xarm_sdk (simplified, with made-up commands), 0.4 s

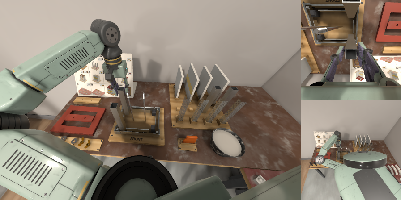R 637 -1 192, 0 0 -100, 37 93 0, 37. Base. Head -17 47. Camera 232 -24 529, 65 -20 -73, -30 -95 0
arm.set_servo_cartesian([636.9, -0.8, 192.1, 180.0, 0.0, 158.4])
arm.set_gripper_position(265)
base.move(0.0, 0.0, 0.0)
head.move(-17.3, 46.9)

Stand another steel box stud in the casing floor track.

arm.set_servo_cartesian([636.9, -0.8, 196.2, 180.1, 0.0, 158.3])
arm.set_gripper_position(266)
base.move(0.0, 0.2, 0.0)
